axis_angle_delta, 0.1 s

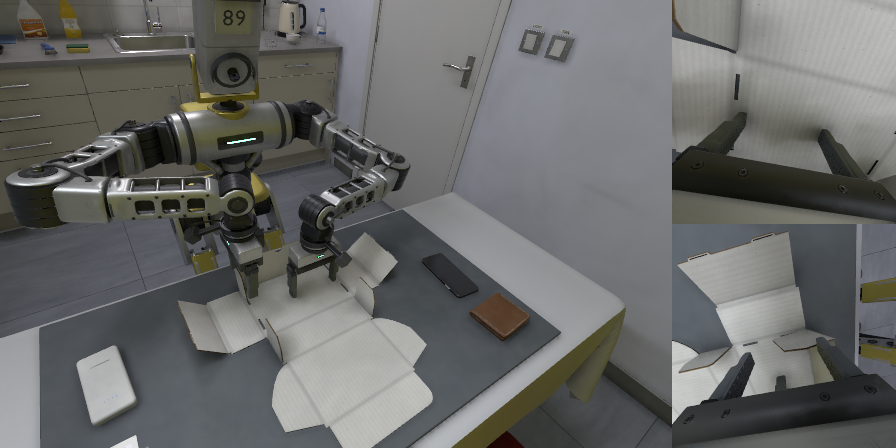R 384 -118 846, -2 0 -100, -100 0 2, 87. L 413 41 774, 1 0 -100, 0 -100 0, 100. Base. Camera 932 -298 1412, -64 48 -59, 55 83 8

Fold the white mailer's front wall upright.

right position: 2.4 -0.1 -1.0; rotation: -0.26 -0.96 0.07 1.0; gripper: 8.6
left position: 0.0 0.1 -1.2; rotation: 0.88 0.45 0.14 1.2; gripper: 10.0
base: 0.0 0.0 0.0
